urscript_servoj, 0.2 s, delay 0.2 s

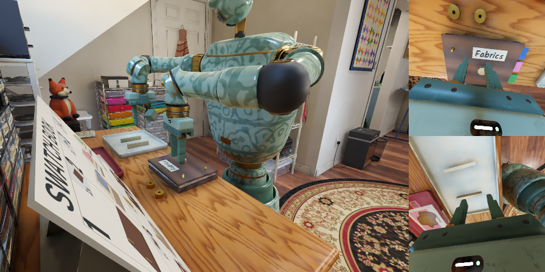R joints 107 64 -98 131 -124 103 -55, 405 -256 109, 0 0 -100, -100 -1 0, 44. L joints 95 28 -91 116 115 -107 116, 428 75 74, 1 0 -100, -11 -99 0, 38. Torso joints 223. Base. Camera 714 567 317, -59 -75 -31, -79 61 2
servoj([1.8703, 1.1111, -1.7136, 2.2852, -2.1657, 1.7985, -0.9671]) # right
rq_move(153) # right
servoj([1.6573, 0.4901, -1.5903, 2.0293, 2.0015, -1.8748, 2.0314]) # left
rq_move(168) # left
set_torso([0.223])
set_base([0.000, 0.000, 0.0000])

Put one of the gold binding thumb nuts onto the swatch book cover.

servoj([1.8664, 1.1099, -1.7156, 2.2827, -2.1673, 1.7952, -0.9666]) # right
servoj([1.6405, 0.5601, -1.5499, 1.8344, 2.0063, -1.8669, 2.0285]) # left
set_torso([0.224])
set_base([0.000, 0.000, 0.0002])
